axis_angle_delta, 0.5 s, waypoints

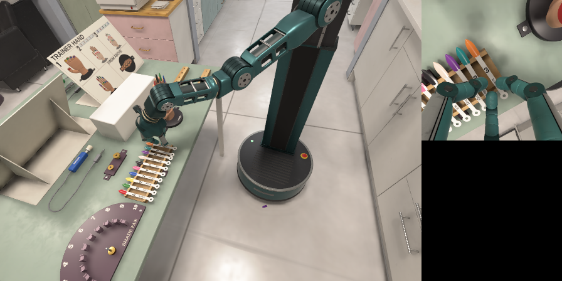R 560 -420 923, -13 -7 -99, -59 80 2, 15, tips 0 -16 152, 14 8 152, -13 8 153. Base. Camera 922 9 1556, -54 -30 -79, -41 91 -7

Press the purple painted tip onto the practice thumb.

position: -4.9 15.0 0.5; rotation: 0.28 -0.54 -0.79 4.4; gripper: 1.5; index: 0.0 0.0 0.0; middle: 0.0 0.0 0.0
